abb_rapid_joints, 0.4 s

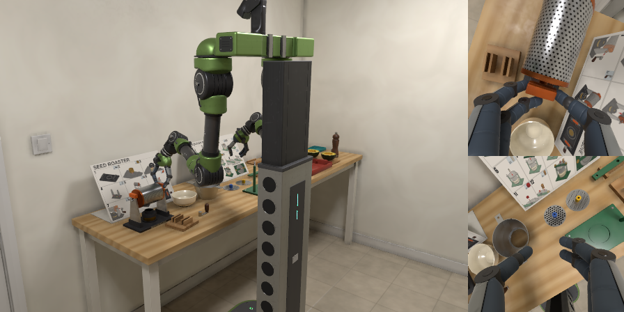R joints 34 -18 138 48 -95 93, 400 -318 1048, 40 -11 -91, -49 -87 -11, 41, tips 0 -30 145, 12 29 147, -12 29 147. L joints -21 3 108 -34 -82 -154, 501 158 972, -6 27 -96, 97 24 1, 26, tips 0 20 144, 12 -34 148, -12 -12 143. Torso joints 734. Base. Camera -905 1316 1560, 61 -75 -24, -78 -63 0
T_ROB_R: MoveAbsJ [34.3,-18.2,137.7,47.8,-95.3,92.8], vmax, fine, tool0;
T_ROB_R: g_MoveTo 41.4;
T_ROB_R: Set_thumb [0.0,-29.7,145.3];
T_ROB_R: Set_index [11.5,29.0,146.8];
T_ROB_R: Set_middle [-11.5,28.5,146.8];
T_ROB_L: MoveAbsJ [-21.1,2.6,107.7,-33.7,-82.3,-154.4], vmax, fine, tool0;
T_ROB_L: g_MoveTo 26.0;
T_ROB_L: Set_thumb [0.0,20.4,144.2];
T_ROB_L: Set_index [11.5,-33.7,147.7];
T_ROB_L: Set_middle [-11.5,-11.7,143.1];
Set_torso [734.2];
Set_base [0.0,0.0,0.0];

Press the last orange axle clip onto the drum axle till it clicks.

T_ROB_R: g_MoveTo 41.8;
T_ROB_R: Set_thumb [0.0,-30.0,145.3];
T_ROB_R: Set_index [11.5,29.3,146.9];
T_ROB_R: Set_middle [-11.5,28.9,146.8];
T_ROB_L: MoveAbsJ [-11.0,-0.1,112.6,-14.4,-78.3,-156.3], vmax, fine, tool0;
T_ROB_L: g_MoveTo 11.0;
T_ROB_L: Set_thumb [0.0,9.8,140.8];
T_ROB_L: Set_index [11.5,-9.5,141.7];
T_ROB_L: Set_middle [-11.5,-11.9,143.1];
Set_base [0.0,0.1,0.0];
